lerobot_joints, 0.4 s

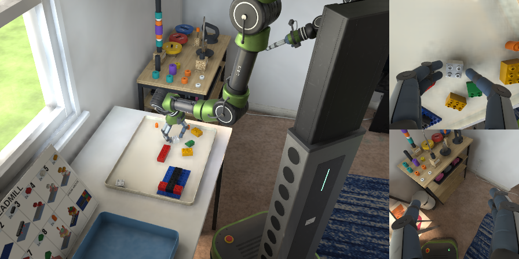R joints 25 -10 127 55 -92 62, 512 -273 328, 72 1 -69, 1 -100 0, 126, tips 0 -75 146, 12 74 147, -12 74 147. L joints 28 1 78 34 -97 62, 410 333 32, 0 2 -100, 3 -100 -2, 43, tips 0 31 145, 12 -29 146, -12 -29 146. Torso joints 795. Base. Camera -812 876 1166, 69 -36 -63, -44 -90 4
{"right_j1.pos": 24.9, "right_j2.pos": -9.6, "right_j3.pos": 126.5, "right_j4.pos": 55.0, "right_j5.pos": -92.2, "right_j6.pos": 61.9, "right_grip.pos": 100, "right_thumb_x.pos": 0.0, "right_thumb_y.pos": -74.8, "right_thumb_z.pos": 145.6, "right_index_x.pos": 11.5, "right_index_y.pos": 73.6, "right_index_z.pos": 146.7, "right_middle_x.pos": -11.5, "right_middle_y.pos": 73.6, "right_middle_z.pos": 146.7, "left_j1.pos": 28.5, "left_j2.pos": 0.8, "left_j3.pos": 77.7, "left_j4.pos": 34.2, "left_j5.pos": -96.8, "left_j6.pos": 61.7, "left_grip.pos": 34, "left_thumb_x.pos": 0.0, "left_thumb_y.pos": 30.7, "left_thumb_z.pos": 145.4, "left_index_x.pos": 11.5, "left_index_y.pos": -29.4, "left_index_z.pos": 146.3, "left_middle_x.pos": -11.5, "left_middle_y.pos": -29.3, "left_middle_z.pos": 146.5, "t1.pos": 794.8, "forward.pos": 0.0, "left.pos": 0.0, "turn_left.pos": 0.0}

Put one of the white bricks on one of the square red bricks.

{"right_j1.pos": 24.9, "right_j2.pos": -9.6, "right_j3.pos": 126.5, "right_j4.pos": 55.0, "right_j5.pos": -92.2, "right_j6.pos": 61.9, "right_grip.pos": 100, "right_thumb_x.pos": 0.0, "right_thumb_y.pos": -74.8, "right_thumb_z.pos": 145.6, "right_index_x.pos": 11.5, "right_index_y.pos": 73.6, "right_index_z.pos": 146.8, "right_middle_x.pos": -11.5, "right_middle_y.pos": 73.6, "right_middle_z.pos": 146.8, "left_j1.pos": 28.5, "left_j2.pos": 1.1, "left_j3.pos": 76.5, "left_j4.pos": 34.2, "left_j5.pos": -95.9, "left_j6.pos": 61.0, "left_grip.pos": 30, "left_thumb_x.pos": 0.0, "left_thumb_y.pos": 25.7, "left_thumb_z.pos": 145.4, "left_index_x.pos": 11.5, "left_index_y.pos": -25.6, "left_index_z.pos": 146.3, "left_middle_x.pos": -11.5, "left_middle_y.pos": -24.3, "left_middle_z.pos": 146.5, "t1.pos": 794.9, "forward.pos": 0.0, "left.pos": 0.0, "turn_left.pos": 0.0}
